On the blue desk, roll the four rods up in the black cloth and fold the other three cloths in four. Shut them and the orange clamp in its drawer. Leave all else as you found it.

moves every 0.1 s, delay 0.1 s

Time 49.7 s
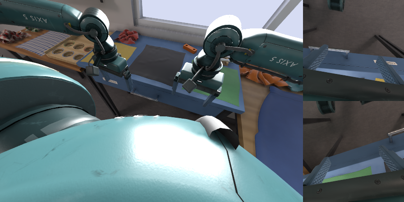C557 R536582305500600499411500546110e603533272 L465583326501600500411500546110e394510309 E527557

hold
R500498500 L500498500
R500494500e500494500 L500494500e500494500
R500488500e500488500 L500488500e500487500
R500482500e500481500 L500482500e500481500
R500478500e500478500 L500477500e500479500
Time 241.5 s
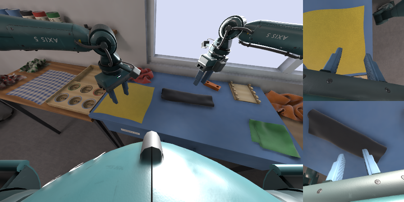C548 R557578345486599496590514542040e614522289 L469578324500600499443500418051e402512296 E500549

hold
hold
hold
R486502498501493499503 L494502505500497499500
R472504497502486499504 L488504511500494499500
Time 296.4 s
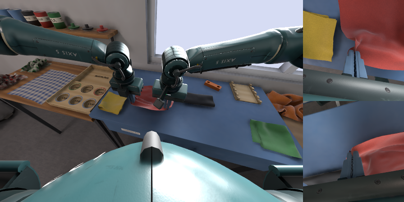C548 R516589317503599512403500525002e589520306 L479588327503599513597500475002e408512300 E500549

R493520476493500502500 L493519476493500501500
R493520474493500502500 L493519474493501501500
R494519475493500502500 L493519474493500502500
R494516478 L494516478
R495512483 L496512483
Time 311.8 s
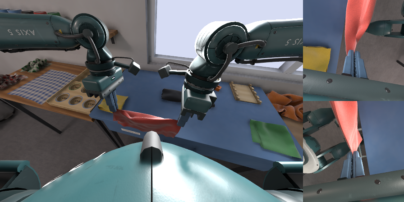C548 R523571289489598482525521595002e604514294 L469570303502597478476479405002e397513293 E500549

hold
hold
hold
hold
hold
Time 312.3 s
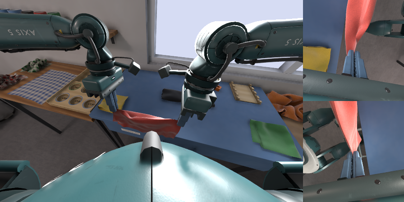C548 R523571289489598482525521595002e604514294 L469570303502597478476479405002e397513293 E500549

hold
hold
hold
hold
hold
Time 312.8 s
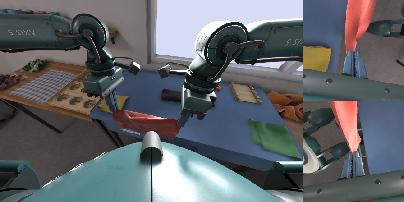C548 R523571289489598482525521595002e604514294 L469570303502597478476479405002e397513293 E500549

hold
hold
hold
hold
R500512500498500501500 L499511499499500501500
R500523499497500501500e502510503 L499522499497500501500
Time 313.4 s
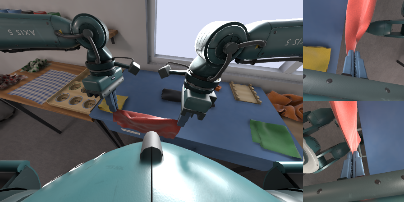C548 R523571289489598482525521595002e604514294 L469570303502597478476479405002e397513293 E500549

R500529499497499501500 L499529498496500501500
R500527500497499502500 L500526500497500501500e505510507
R502519508495500502500 L502519508496500501500e508506508
R505511518495501502500 L505511517495500501500
R506506523494500502500 L506506522495500501500
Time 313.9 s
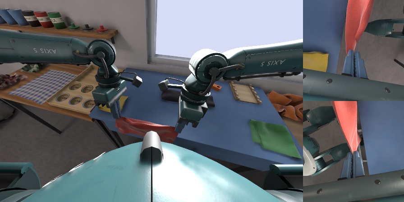C548 R523583289486596475524528593002e605521296 L469582304500596472476473407002e399518296 E500549

R506506522494500501500 L506506522495500502500
R506507521495500501500 L506507521495500502500
R506509520496500501500 L505509520495500501500
R505509519496500501500 L505509519495500501500
R505509519495500501500 L505509519496500501500
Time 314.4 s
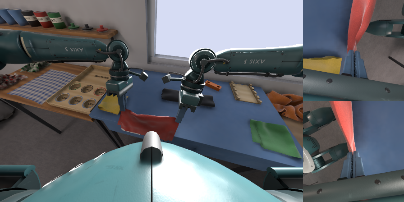C548 R526587301484593466523537590002e606527296 L472586315498593463477463410002e407522303 E500549

R505509519495500501500 L505509519496500501500
R505509520496500501500 L505510519496500502500
R505511521496500501500 L506511521496500502500
R506513522496500502500e493507506 L506513522495501501500
R507514523495500501500 L506514524495500501500
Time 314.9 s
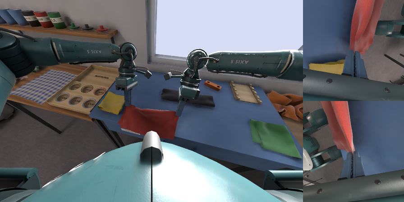C548 R529592311482589458522545587002e604531299 L475591325495589455478455413002e417527308 E500549

R506513523496500501500 L506513523496500501500
R505512519497500501500 L505511519497500501500
R504509515498500501500 L505509515498500501500
R503507513498500500500 L504508513498500501500
R503507514498500500500 L504507514
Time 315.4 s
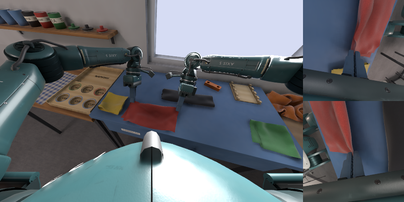C548 R532599321480586452521551583002e600536302 L477597335494585448479448417002e429534312 E500549

R504506514 L503505514
R504503512 L503503513500500500500
R502500508 L502502508
hold
hold
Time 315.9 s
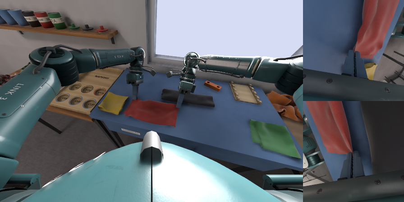C548 R533601327480585451521553582002e597538304 L479600341494584447479447418002e437537313 E500549

hold
R501499502499500500510 L501498502500500500509
R501498504499500500520 L501497504500500500520
R501497504 L501497505
R501497504 L501497504
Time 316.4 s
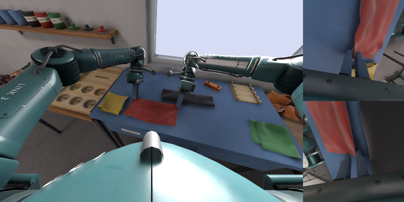C548 R533601328480584450521553582017e597538304 L479599342494585447479447418013e438537314 E500549

hold
R500499501
R500496498 L499496498
R499492496 L499492496
R499489495 L499489495
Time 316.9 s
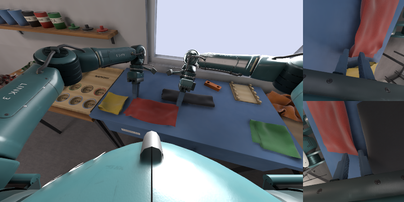C548 R533599329480584450521553582022e596537304 L479598343493585447479447418022e438537313 E500549

R499489495 L499489495
R498489494 L498489495
R499489495501501500505 L499489495501499500504
R504488502504502499500 L502489499504496501500
R510488509507503498507 L504489503508492503505
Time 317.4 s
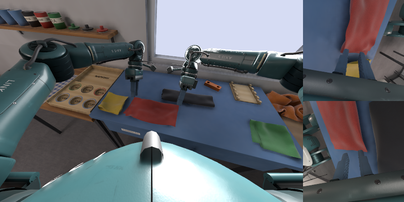C548 R533594327480585451521553582024e598535303 L479592340494585448479448417026e434533313 E500549

R513488512509503498500 L506490505510490504500e493482496
R513488512510503498504 L506490505511489503504
R514488512510503497500 L506489505511489503500
R513488512509504497505e509486491 L505489505511490503505
R513488512509504497500 L506490505511490503500
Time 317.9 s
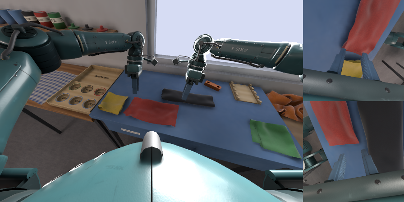C548 R539587332481592466527538588035e604529299 L482586343497592462497462408035e431525312 E500549

R514489511509504498500 L506491504510489503500
R518492510509504499500 L507495499508486503500
R522497509507505500504 L509500493506484503504
R524499509507506501500 L510503490504482502500
R524499508507506502500 L510502489504481502500
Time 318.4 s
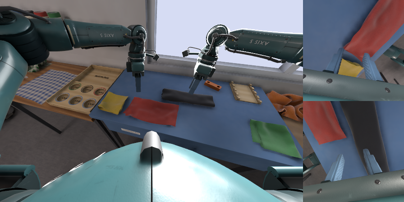C548 R548583338482597482535524590044e610525293 L485583343498597476520477405044e428519310 E500549

R524499507507506502500 L509502489504481502500
R525499508507506501505 L509503490504482502504
R524499508507506501500 L509503490504482501500
R524500508507506501500 L510503490504481501500
R524500508507506501500 L510502490504481502500e503488497
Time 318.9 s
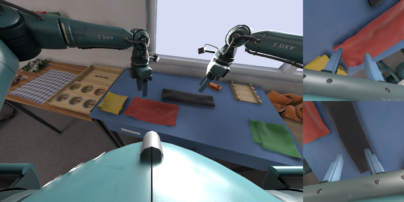C548 R560582342478597496545514588049e618527284 L490584337501599483552485416048e427516308 E500549

R524500508507506501504 L510503490504482502504
R524499508507506502500 L509503490504482502500
R524499508507506502500 L509503490504481502500
R525499508507506501500 L510502490504481502500
R524500508507506501504 L510502489504482502504
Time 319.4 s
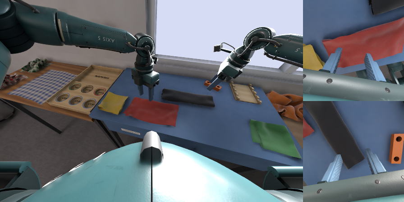C548 R573582346475596511554504584053e625529275 L495586332502600491577492437052e429511307 E500549

R524500508507507501500 L509502490504482502500
R524499508507507501503 L509503490504482502500
R525499508507506501500 L510503490504481502500
R523499507506505502500 L509503491504482502500
R515500505504504501500 L505502494502489501500
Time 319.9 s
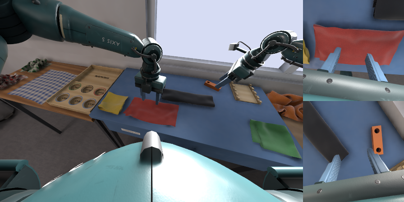C548 R585582351475593526563495577060e629532267 L501587327501600498594499466056e434506306 E500549

L502500498
hold
hold
hold
hold
L500510498
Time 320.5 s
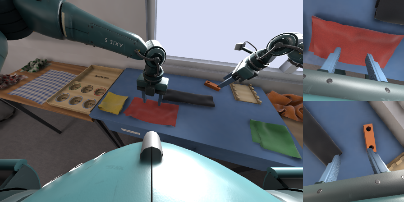C548 R589582352476592530566493575060e630533265 L502588325500600500597500475056e436504306 E500549

L500519496
L501524494
L500523495
L500520497
L500515499e505504502
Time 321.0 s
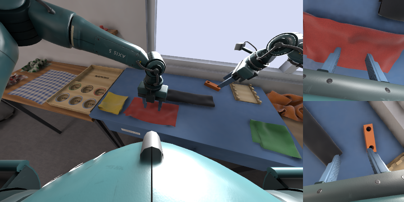C548 R589582352476592530566493575060e630533265 L502596324500600499597500475056e437508307 E500549

L500510500
L500506500
hold
hold
hold
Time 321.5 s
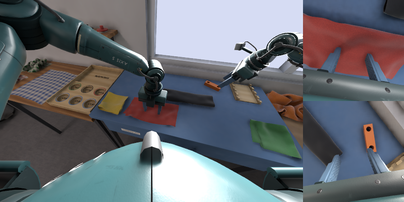C548 R589582352476592530566493575060e630533265 L502601323500600500597500475056e439510308 E500549

L500501500
L500503500
L500504500
L500505500
L500505500500500501503
L499505500500500501503
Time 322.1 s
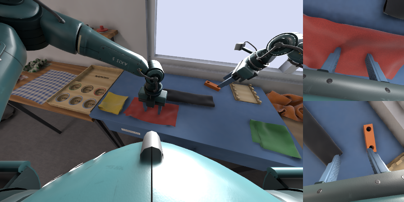C548 R589582352476592530566493575060e630533265 L503602324500600500597499475056e439510309 E500549

L499504500500500501490
L499504500500500501490
L499504500500500501490
L499504500500500501490
L499504500500500501490
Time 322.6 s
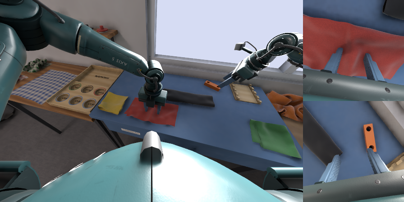C548 R589582352476592530566493575060e630533265 L503602324501600500597499475045e439510308 E500549

L498504500500500501490
L498505500500500501490
L498504499499500501490
L499504499499500501490
L499505500500500501490
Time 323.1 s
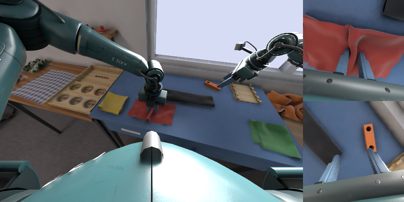C548 R589582352476592530566493575060e630533265 L503602324501600500597499475020e438510309 E500549

L499505500500500501492
L498504500500500501494
L499504499499500501495
hold
R500500500
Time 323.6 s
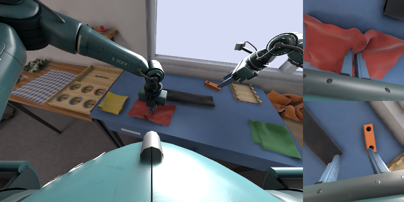C548 R589582352476592530566493575060e630533265 L502602324500600500597500475007e439510308 E500549

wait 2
L499500499
L499494499
L499486500500500500500
L500479500
L500477500
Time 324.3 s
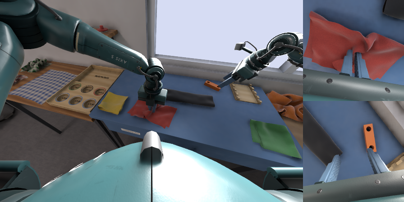C548 R589582352476592530566493575060e630533265 L502599323500600500597500475007e438508308 E500549

L500476500
L502475499
L504474499
L505474499
L505475499
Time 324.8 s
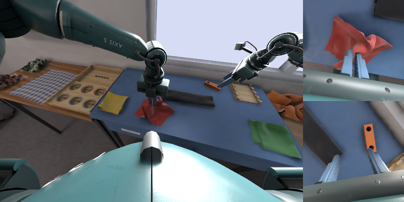C548 R589582352476592530566493575060e630533265 L503586323500600500597500475007e436503305 E500549

L505475499
L505475498
L511477497
L517481495
L520483494
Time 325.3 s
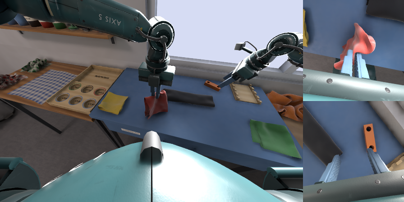C548 R589582352476592530566493575060e630533265 L506573322500600500597500475007e437498302 E500549

L520484494
L521489494
L523496494
L524500494
L523501494
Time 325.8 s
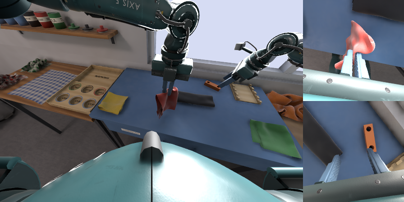C548 R589582352476592530566493575060e630533265 L517567319500600499597500474007e446496301 E500549

L523500494501500500500
L522500494e522498496
L514500496
hold
hold
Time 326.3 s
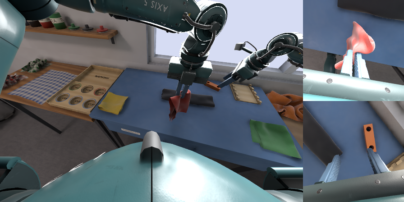C548 R589582352476592530566493575060e630533265 L528567316500600500597500474007e456496300 E500549

hold
hold
hold
hold
hold
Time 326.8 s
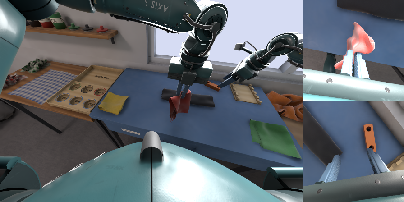C548 R589582352476592530566493575060e630533265 L528567316500600500597500474007e456496300 E500549

hold
hold
hold
hold
hold
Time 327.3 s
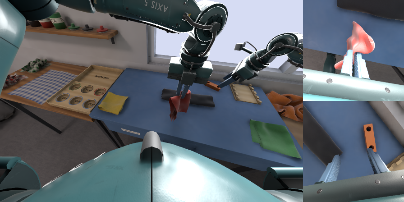C548 R589582352476592530566493575060e630533265 L528567316500600500597500474007e456496300 E500549

hold
hold
hold
hold
hold
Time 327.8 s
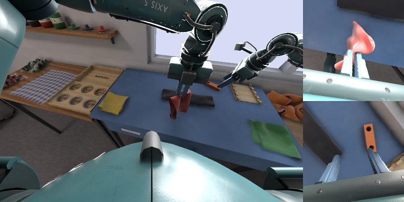C548 R589582352476592530566493575060e630533265 L528567316500600500597500475007e456496300 E500549

hold
hold
hold
L496505501499499499500
L491509502499499498500
L488512504499500498500
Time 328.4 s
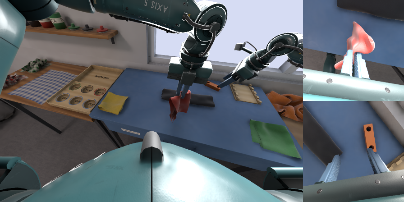C548 R589582352476592530566493575060e630533265 L527568316500600500597500475007e455496301 E500549

L488512504499500497500
L486512503499500496500
L483511504499500495500
L481511504498500494500
L481511505498500494500
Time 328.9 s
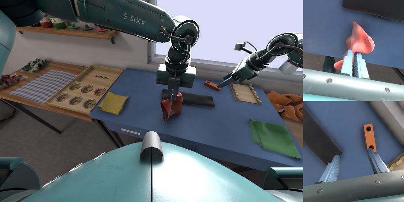C548 R589582352476592530566493575060e630533265 L520574318507600498597493475007e446499303 E500549

L480511505498500494500
L481511505498500494500
L481512505498500493500
L481512504498500493500
L480511504498500492500
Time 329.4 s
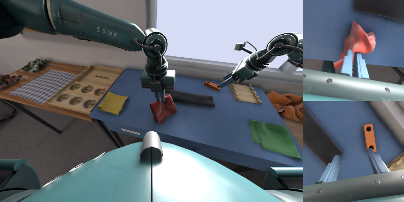C548 R589582352475592530566493575060e630533265 L510580321518598495595481476007e431504305 E500549

L481511505498500492500
L481512505498500492500
L482512504498500493500
L481512504498500493500
L482512505498500492500
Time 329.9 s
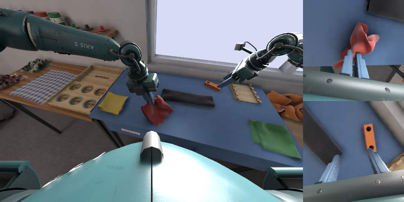C548 R589582352475592530566493575060e630533265 L500586323532594492592467477007e415512303 E500549

L483512505497500492500
L484512504497500492500
L483512504498500492500
L483512504498500492500
L482511505498500492500
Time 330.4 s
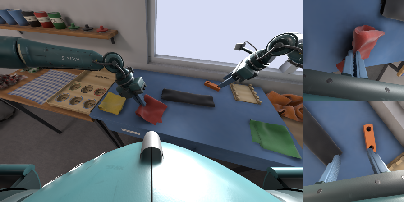C548 R589582352475592530566493575060e630533265 L491592326545589488586454478003e402522300 E500549

L482511505498500492500
L482510505498500492500
L481510505498500493500
L480509505498500495500
L482506505
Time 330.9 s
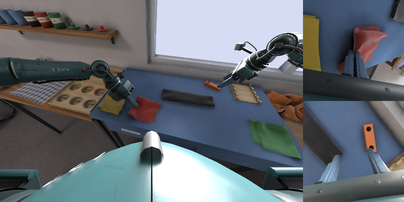C548 R589582352476592530566493575060e630533265 L481598328557581485579441480003e392532294 E500549

L488503504
hold
hold
hold
R503503504 L502499499500500501508
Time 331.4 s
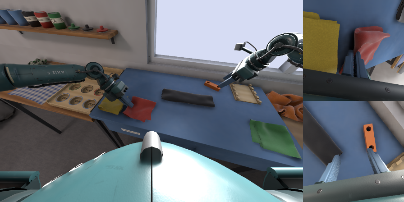C548 R589582352476592530566493575060e630533265 L476599330559579484577439481003e389535291 E500549

R507505507 L503497499500500501519
R509507509 L505496499
R509506508 L504496499
R508507508 L503498499
R509507508500500501500 L501499500
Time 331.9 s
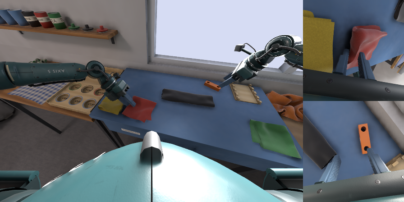C548 R593585355476592530566493575060e629533267 L477598329558580484578440481022e390534292 E500549

R508507508502500504500 L498496501
R508506508504501507500 L495492501
R508506508505502509500 L494490502
R507506509505502509500 L494489502e498493497
R507507509505502510500e501503497 L494489502
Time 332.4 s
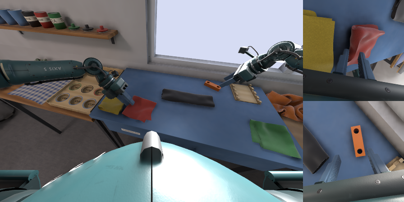C548 R597588360467588535568497574060e630535267 L476595330558580485578440481022e389533291 E500549

R507507509504502509500 L494490501501500501504
R503508508503501506500 L495489499502500505500
R496511506 L496489497503500510505
R494512506 L497487497503500513500
R494512505 L497487497503501513505
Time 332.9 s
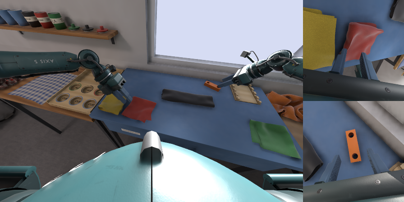C548 R597593364458582540569500572060e629538267 L473589329550585487583448479031e388527289 E500549

R494512506 L497487497504501513500
R494511506 L497487496504500513504
R494511506 L497487496504500514500
R495511505 L498488496503500513500
R496510505 L500490495503500511500
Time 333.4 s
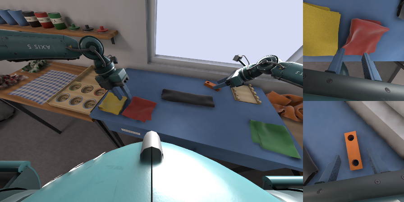C548 R594599367458582540569500572060e628539271 L472582327528596493592471476040e393516291 E500549

R496508504 L502493494502500508500
R497504502 L502496495
hold
R500500500
hold
hold
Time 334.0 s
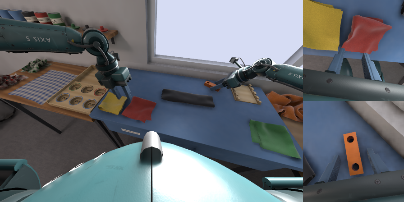C548 R593602368458582540569500572060e627540273 L472579325520598495595480475040e397511292 E500549

hold
R500500500500500500460
R500500500500500500460
R500500500500500500460
R500500500500500500460
R500500500500500500460
hold
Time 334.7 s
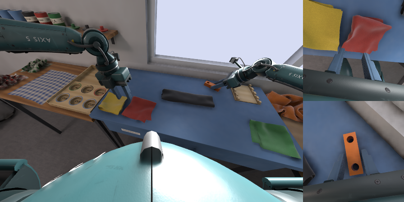C548 R593602368458582540569500572032e627540273 L472580325520598495595479475040e397511292 E500549

hold
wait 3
R500495499
R499490498
R499487498
R499486496500499500500
